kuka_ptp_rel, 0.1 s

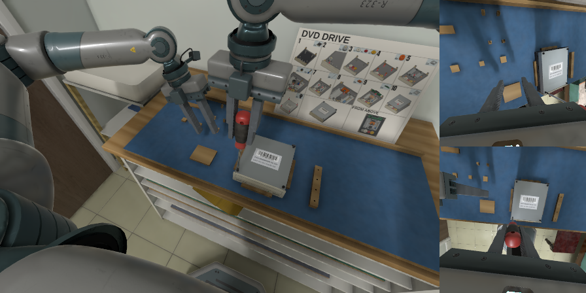R joints 110 3 -85 108 -69 90 -72, 414 101 198, -1 -2 -100, -5 -100 2, 33. L joints 93 63 -91 120 -75 71 54, 506 238 79, -1 -40 -92, -2 -92 40, 50. Torso joints 589. Camera 125 32 510, 59 25 -77, 39 -92 0

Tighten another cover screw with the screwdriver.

R: PTP_REL {A1 1.03, A2 0.38, A3 -1.04, A4 0.42, A5 0.55, A6 -1.79, A7 11.87}
R: GRIP(22.7)
